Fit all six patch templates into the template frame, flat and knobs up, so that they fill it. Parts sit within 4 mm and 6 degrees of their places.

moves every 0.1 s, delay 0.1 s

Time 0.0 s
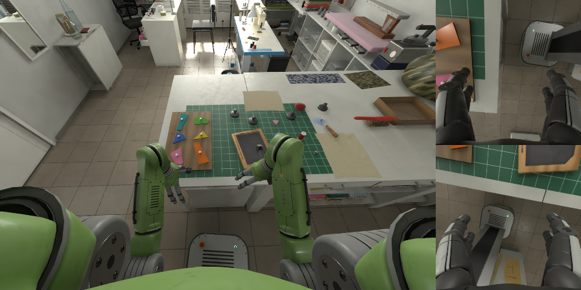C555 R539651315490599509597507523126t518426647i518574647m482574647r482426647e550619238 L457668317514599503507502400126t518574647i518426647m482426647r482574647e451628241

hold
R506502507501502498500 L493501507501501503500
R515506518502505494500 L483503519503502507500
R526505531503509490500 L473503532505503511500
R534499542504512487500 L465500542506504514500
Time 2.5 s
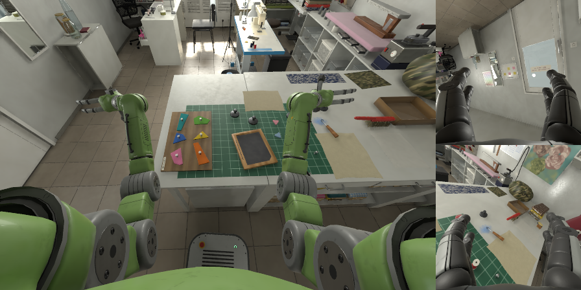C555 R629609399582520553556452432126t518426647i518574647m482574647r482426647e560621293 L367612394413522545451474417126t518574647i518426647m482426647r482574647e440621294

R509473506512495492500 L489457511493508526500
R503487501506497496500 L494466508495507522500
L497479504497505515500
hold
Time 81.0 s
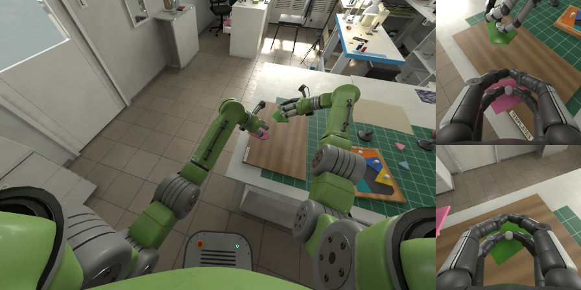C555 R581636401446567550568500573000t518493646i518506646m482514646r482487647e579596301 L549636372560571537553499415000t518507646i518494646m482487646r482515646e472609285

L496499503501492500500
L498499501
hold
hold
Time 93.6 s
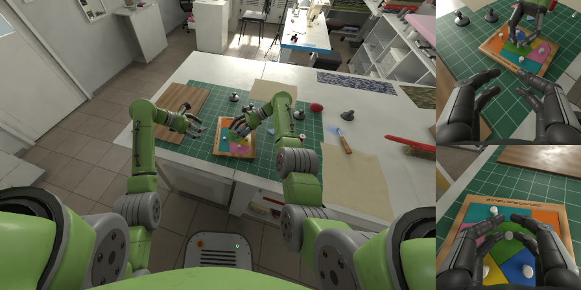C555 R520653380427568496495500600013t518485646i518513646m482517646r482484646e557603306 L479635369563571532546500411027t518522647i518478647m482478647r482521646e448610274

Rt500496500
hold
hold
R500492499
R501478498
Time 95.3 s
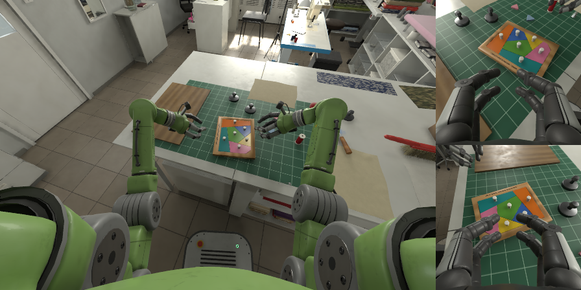C555 R549631366435568535547499588027t518478647i518521647m482522646r482479647e561604274 L479635369563571532546500411027t518522647i518478647m482478647r482521646e448610275

hold
hold
hold
hold
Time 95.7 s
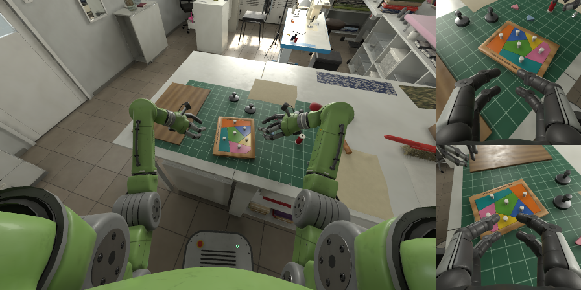C555 R552631365437568537551500586027t518478647i518521647m482522646r482479647e561604272 L479635369563571532546500411027t518522647i518478647m482478647r482521646e448610275

hold
hold
hold
hold
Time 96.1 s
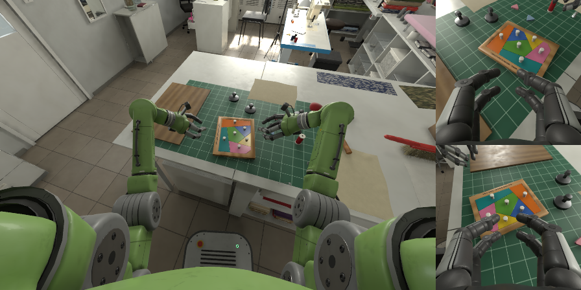C555 R552631365437568537551500586027t518478647i518521647m482522646r482479647e561604272 L479635369563571533546500411027t518522647i518478647m482478647r482521646e448610275

hold
hold
hold
hold
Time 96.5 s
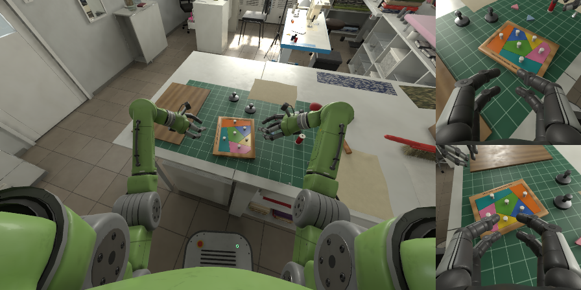C555 R552631365437568537551500586027t518478647i518521647m482522646r482479647e561604272 L479635369563571532546500411027t518522647i518478647m482478647r482521646e448610275

done
